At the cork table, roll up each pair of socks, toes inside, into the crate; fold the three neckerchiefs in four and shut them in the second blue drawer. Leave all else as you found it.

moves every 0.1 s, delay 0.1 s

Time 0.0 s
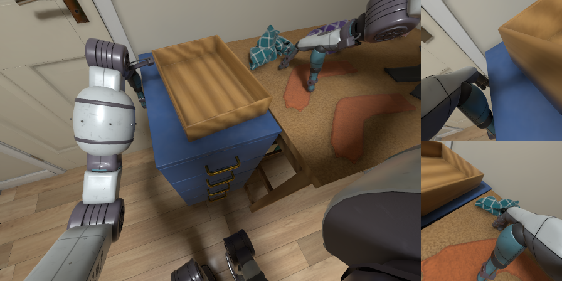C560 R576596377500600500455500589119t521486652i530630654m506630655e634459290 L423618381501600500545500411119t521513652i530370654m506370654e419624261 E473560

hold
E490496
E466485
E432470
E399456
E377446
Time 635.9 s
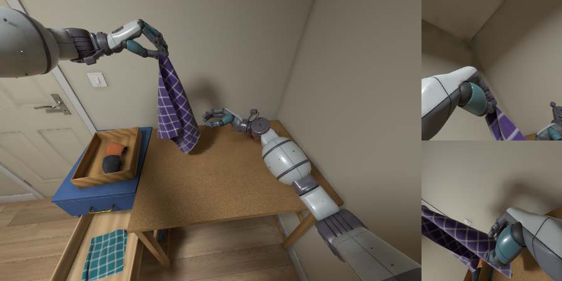C541 R493608413402511483483500599037t521530653i530587655m506587655e597631295 L456534413575558531446581478000t515452654i526441653m506437656e360507291 E493541

hold
hold
hold
R500500497500503500500t500499500i500501500
R500500493500507500500m500501500
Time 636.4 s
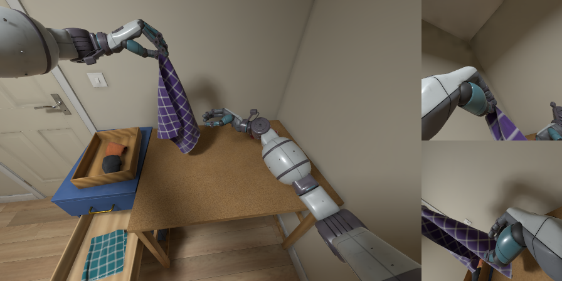C541 R493608413402511483483500599037t521530653i530587655m506587655e596631295 L456534413575558531446581478000t515452654i526441653m506437656e360507291 E493541

R500499489499510500500
R498497487500511500500t500499500i500501500
R497497487500512500500t500499500m500501500
R495498487500512501500t500498500i500501500
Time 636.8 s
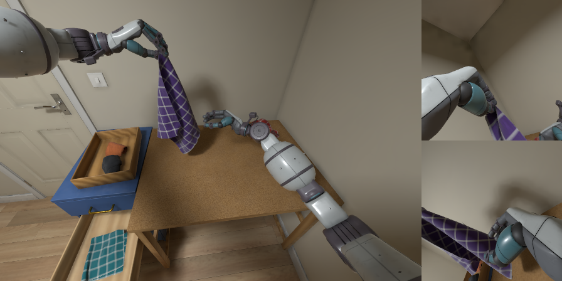C541 R493607410401512495495500600038t521529653i530588655m506588655e602632289 L456534413576558531446581478000t515452654i526441653m506437656e360507291 E493541

R493498487500512501500
R492498487500512501500i500501500m500501500
R491497487500512500500
R490498487500512500500t500499500i500501500m500501500
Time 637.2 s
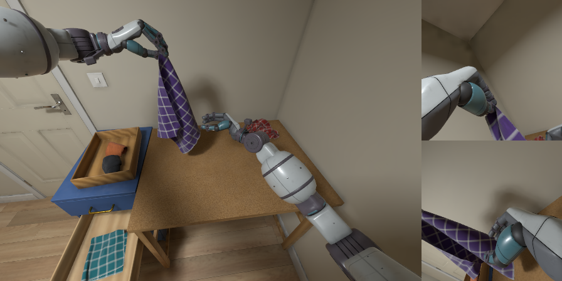C541 R490606405401511512512500599041t521527653i530589655m506589655e600638281 L456534413575558531446581478000t515452654i526441653m506437656e360507291 E493541

R489498488500511500500
R488499489500510500500
R485498491500506500500
R481498490
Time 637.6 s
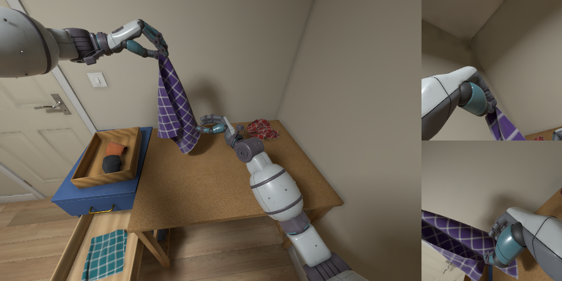C541 R487605401404511527527500596042t521527653i530589655m506590655e581651270 L456534413575558531446581478000t515452654i526441653m506437656e360507291 E493541

R476498491
R473499490e475507495
R476499492e482505498
R482499494e491502500
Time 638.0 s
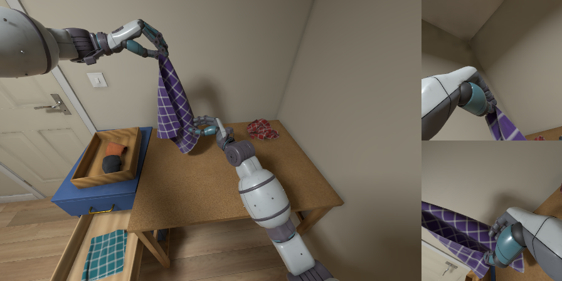C541 R478604397405510529529500596042t521527653i530589655m506590655e570655267 L456534413575558531446581478000t515452654i526441653m506437656e360507291 E493541

R491499497e498500501
Re501500500
hold
R500501500
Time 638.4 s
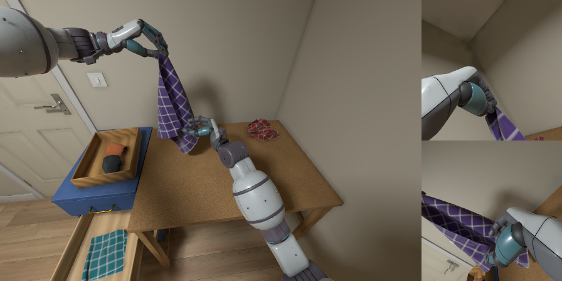C541 R473604396405511529529500596042t521527653i530589655m506590655e568655267 L456534413575558531446581478000t515452654i526441653m506437656e360507291 E493541

hold
hold
hold
R499501500
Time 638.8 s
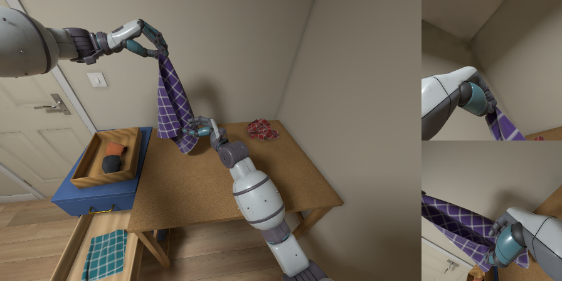C541 R473604395405511529529500596042t521527653i530589655m506590655e568655267 L456534413575558531446581478000t515452654i526441653m506437656e360507291 E493541

hold
hold
hold
R497499502e501499503
R493499504e502497507
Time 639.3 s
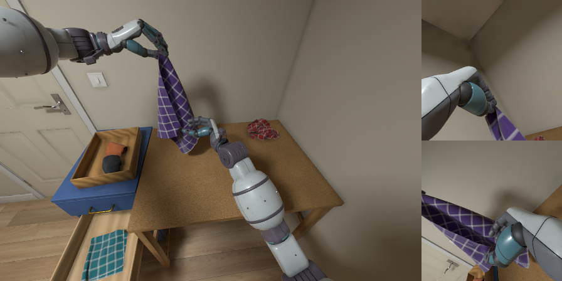C541 R473604395405511529529500596042t521527653i530589655m506590655e567655267 L456534413575558531446581478000t515452654i526441653m506437656e360507291 E493541

R489498505500501501500e503495511
R487498506
R485498504e494498509
R485499503501500500500e495498508
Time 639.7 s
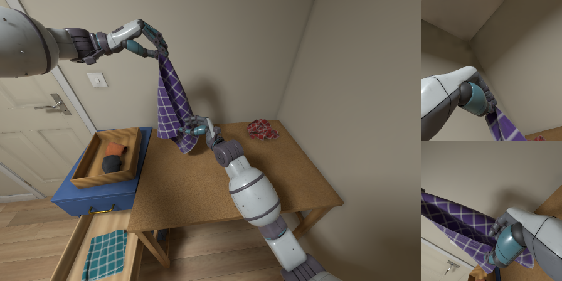C541 R468604398405510530530501595042t521527653i530589655m506590655e567654270 L456534413575558531446581478000t515452654i526441653m506437656e360507291 E493541

R484500501e499497508
R483500499e500496509
R482500498e501495510
R483501498e501496510
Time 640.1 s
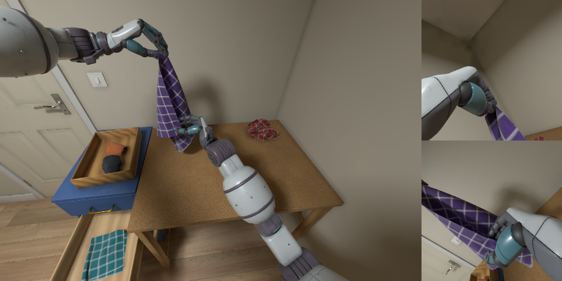C541 R461603398405510530530500595042t521527653i530589655m506590655e566652274 L456534413575558531446581478000t515452654i526441653m506437656e360507291 E493541

R485501498e501496508
R489502499e501497506
R494504499
R498508498
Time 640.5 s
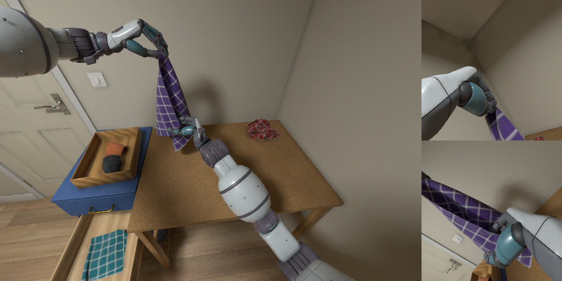C541 R456604397405509530530500595042t521527653i530589655m506590655e567651277 L456534413575558531446581478000t515452654i526441653m506437656e360507291 E493541

R500513496
R500515496
R500515496
R500511497 L500500500
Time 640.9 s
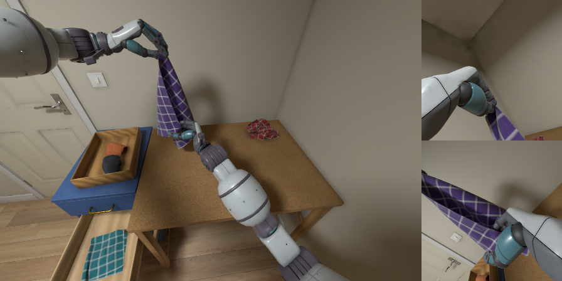C541 R456609396405510530530500595042t521527653i530589655m506590655e566652274 L456534413575558531446581478000t515452654i526441653m506437656e360507291 E493541

hold
hold
R500500500
hold
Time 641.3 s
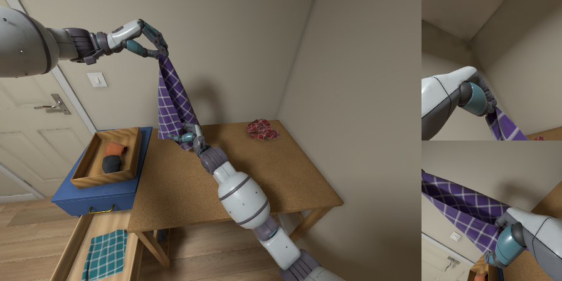C541 R456611395405509530530500595042t521527653i530589655m506590655e567653272 L456534413575558531446581478000t515452654i526441653m506437656e360507291 E493541

hold
hold
hold
R501500500
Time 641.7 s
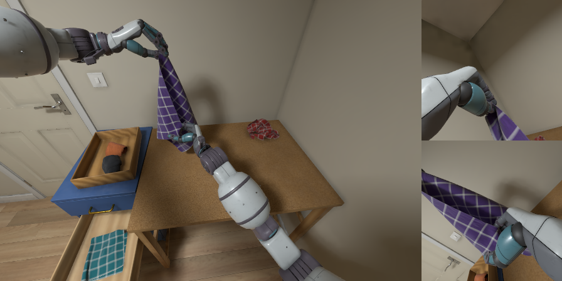C541 R456611395405510530530500595042t521527653i530589655m506590655e567653272 L456534413575558531446581478000t515452654i526441653m506437656e360507291 E493541

hold
hold
hold
hold
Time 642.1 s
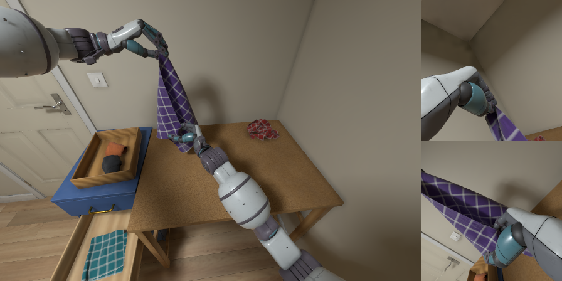C541 R456611395405510530530500595042t521527653i530589655m506590655e567653272 L456534413575558531446581478000t515452654i526441653m506437656e360507291 E493541

hold
hold
hold
hold
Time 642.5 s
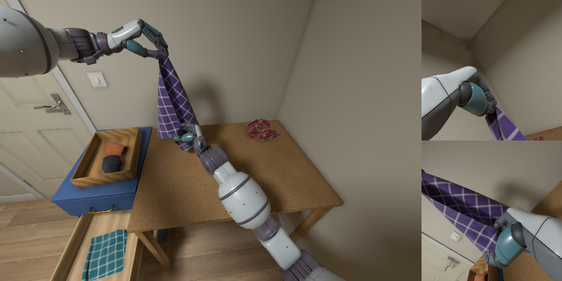C541 R456611395405510530530500595042t521527653i530589655m506590655e567653272 L456534413575558531446581478000t515452654i526441653m506437656e360507291 E493541

hold
hold
hold
hold
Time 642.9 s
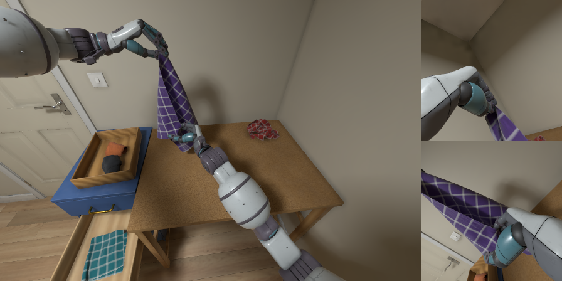C541 R456611395405510530530500595042t521527653i530589655m506590655e567653272 L456534413575558531446581478000t515452654i526441653m506437656e360507291 E493541

hold
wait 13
R502502500t501501500m500499500
R505504500t501505499i500497499m500498499
R506504501t500502500i500499500m500498500
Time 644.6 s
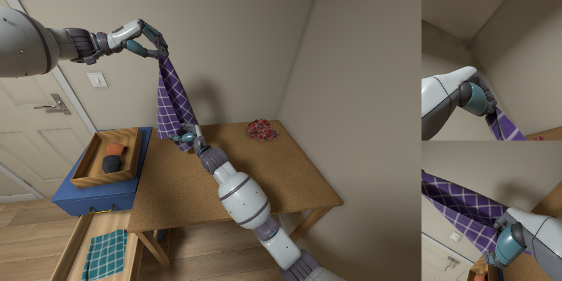C541 R456612395405510530530500595042t521527653i530589655m506590655e567653272 L456534413575558531446581478000t515452654i526441653m506437656e360507291 E493541

R506503501t500504500i500496500m500495500
R504502501
R503502500t500505500i500495500m500495500
R502500501i500496500m500495500
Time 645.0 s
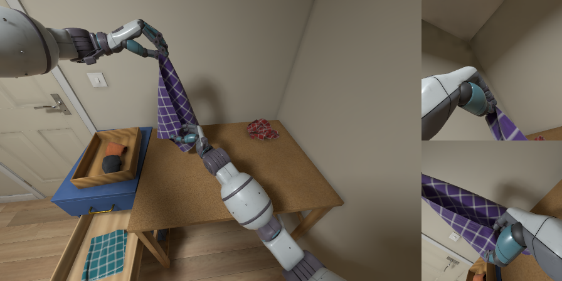C541 R458613396405509530530500595034t521531653i530586654m506585655e569653272 L456534413575558531446581478000t515452654i526441653m506437656e360507291 E493541

R502500501t500505500i500494500m500495500
R502500502t500506500m500495500
R501500503t500504500i500495500m500495500
R501500503t500506500i500495500m500495500
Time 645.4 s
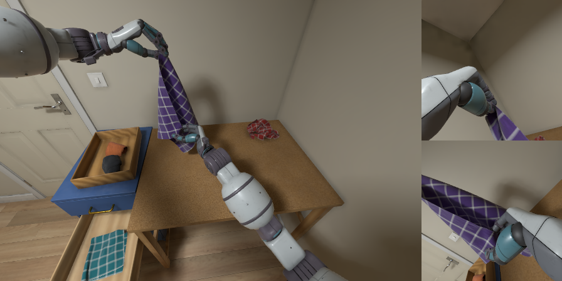C541 R459613396405510530530500595023t522536653i530580654m506579655e570653272 L456534413575558531446581478000t515452654i526441653m506437656e360507291 E493541

R500500503t500503500m500495500
R500501503t500503500i500495500m500494500
R500500504t500504500i500495500m500494500
Ri500495500m500494500
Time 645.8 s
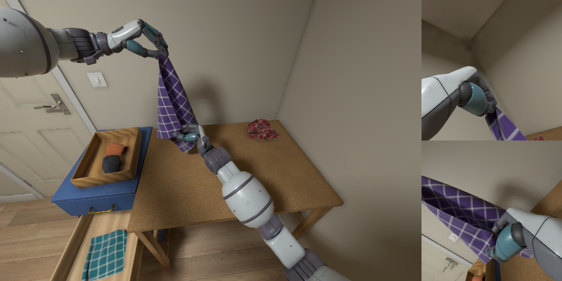C541 R459613397405510530530500595013t522541653i530575655m506573655e570652273 L456534413575558531446581478000t515452654i526441653m506437656e360507291 E493541

Rt500504500i500495500m500494500
Rt499504500i500495500m500494500
Rt499504500i500495500m500494500
Rt500504500i500494500m500495500
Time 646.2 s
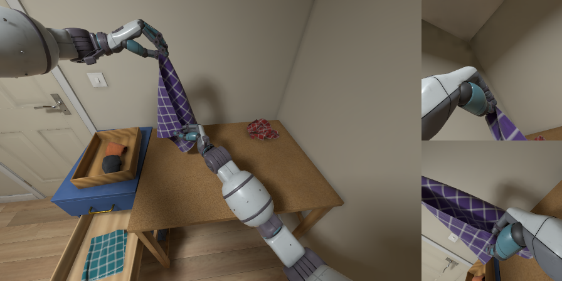C541 R459613398405510530530500595002t522545653i530569655m506566655e570652273 L456534413575558531446581478000t515452654i526441653m506437656e360507291 E493541

Rt500504500i500494500
Rt500505500i500494499
Rt500506500
Rt500508498i499493498m500497499
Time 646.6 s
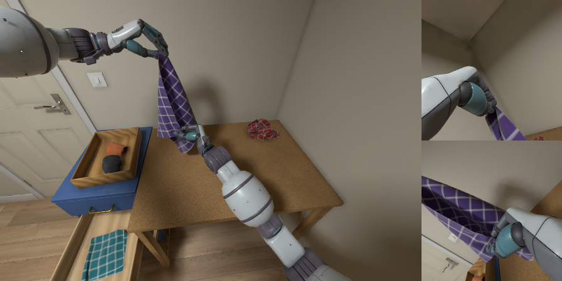C541 R459613398405510530530500595000t521547654i530565656m506562655e570652273 L456534413575558531446581478000t515452654i526441653m506437656e360507291 E493541

Rt502518494i499486495m501494497
Rt503527489i498480492m501491495
Rt503529488i498478491m501491495
hold
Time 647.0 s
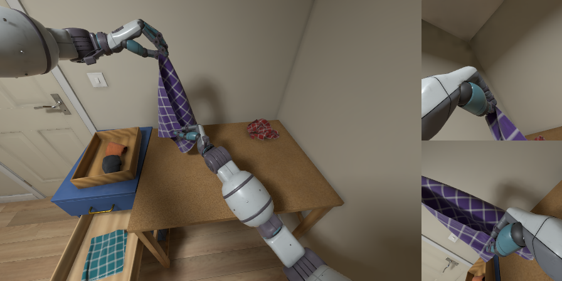C541 R459613398405510530530500595000t520548654i529564655m506560655e570652273 L456534413575558531446581478000t515452654i526441653m506437656e360507291 E493541

hold
hold
hold
hold
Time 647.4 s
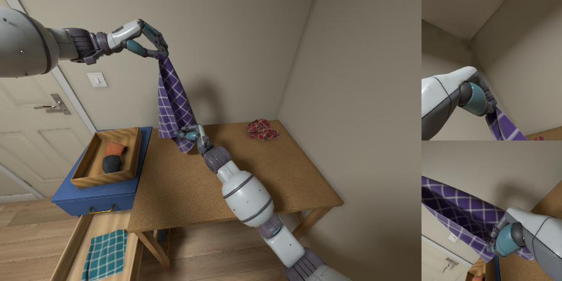C541 R459613398405510530530500595000t520549654i531562655m506560654e570652273 L456534413575558531446581478000t515452654i526441653m506437656e360507291 E493541

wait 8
B492503500
B478508500
B463514500
R498494493 B452518500
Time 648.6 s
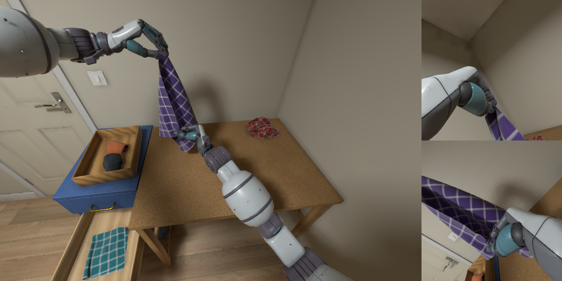C542 R459614397405510530530501595000t520549654i531562655m506560654e570652273 L456535413575559530446581477000t515452654i526441653m506437656e360506291 E493541

B449519501
B454517501
B466512500
B483506499
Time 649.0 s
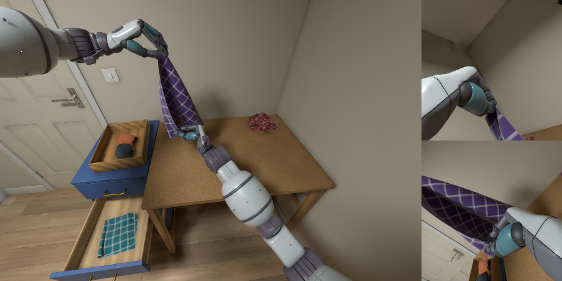C541 R459612399405509530530499595000t520549654i531562655m506560654e571652278 L456533413576558531447582478000t515452654i526441653m506437656e361507296 E493541

hold
hold
hold
hold
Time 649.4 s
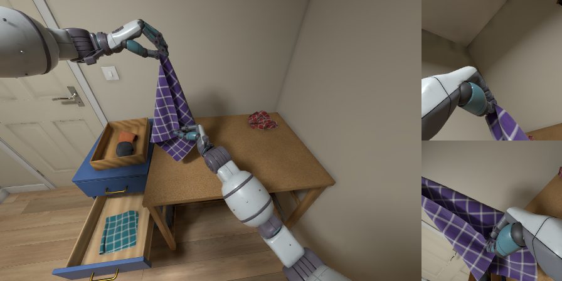C541 R459613398405510530530500595000t520549654i531562655m506560654e569652272 L456534413575558530446581478000t515452654i526441653m506437656e360507290 E493541

hold
hold
hold
hold
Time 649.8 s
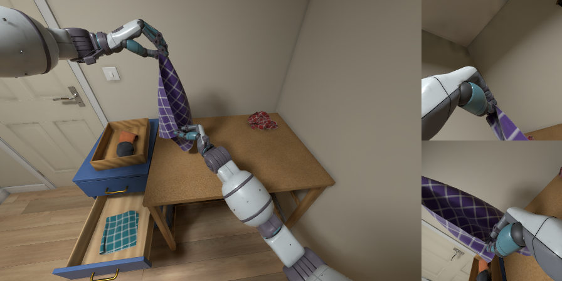C541 R459613398405510530530500595000t520549654i531562655m506560654e570652274 L456533413575558531446582478000t515452654i526441653m506437656e360507292 E493541

hold
hold
hold
hold
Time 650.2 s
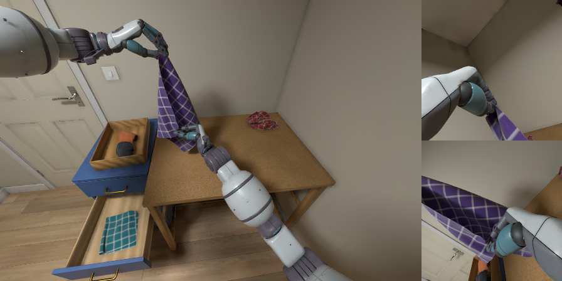C541 R459613398405510530530500595000t520549654i531562655m506560654e570652273 L456534413575558531446581478000t515452654i526441653m506437656e360507291 E493541

hold
L500501501
hold
hold
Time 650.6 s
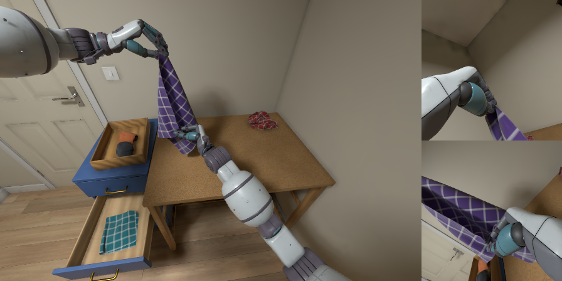C541 R459613398405510530530500595000t520549654i531562655m506560654e570652273 L456534413575558531446581478000t515452654i526441653m506437656e360507291 E493541

R504499500501500498500 L500500498499498500500
R510499501502499495500 L499500495499494501500
R517498503503499491500 L499500492498491501500
R521497503504498489500 L498499490497489501500
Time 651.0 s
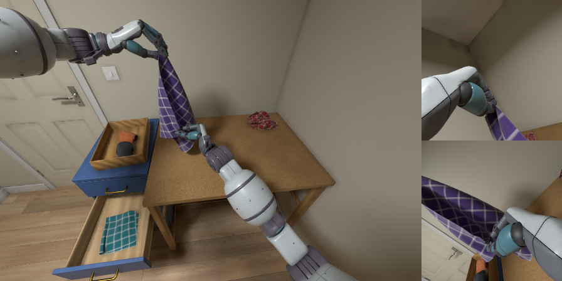C541 R462613398405513529529497596000t520549654i531562655m506560654e573651274 L456534412573559534447581474000t515452654i526441653m506437656e359506289 E493541

R523497504505498488500 L498501489496488501500
R524497505505498488500 L497501488497487502500
R524496505505498488500 L497502488497487502500
R524496505505498488500e539475516 L496502488497487502500
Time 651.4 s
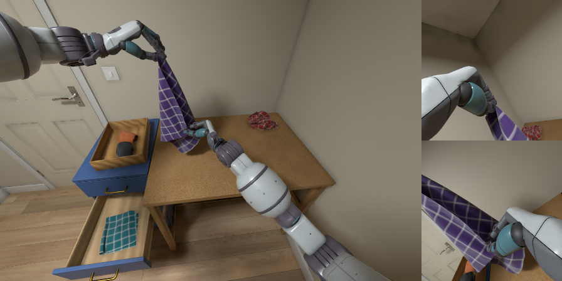C541 R471613400408527529526486596000t520549654i532562655m506560654e586645280 L454535408565562543451578462000t515451654i526441653m506437656e352506281 E493541

R525496506504498488500 L496502488496487502500
R525495506504498487500 L496503487496487502500
R526493506505498487500 L496505487496488501500
R525491506505498488500 L495508487497488501500
